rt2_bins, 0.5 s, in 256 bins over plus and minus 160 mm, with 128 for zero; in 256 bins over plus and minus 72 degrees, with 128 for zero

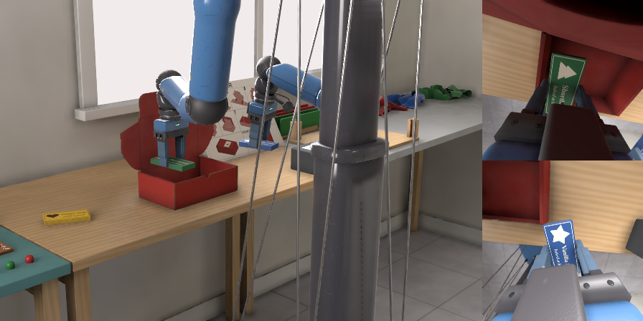R 408 -162 152, 13 6 -99, 41 -91 -1, 51. L 479 98 121, 0 -1 -100, 21 -98 1, 54. Base. Camera -1184 1132 675, 76 -59 -27, -61 -79 1

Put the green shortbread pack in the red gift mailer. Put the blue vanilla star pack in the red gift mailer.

0 129 126 128 128 128 127 122 133 128 68 129 128 123 115 128 128 128
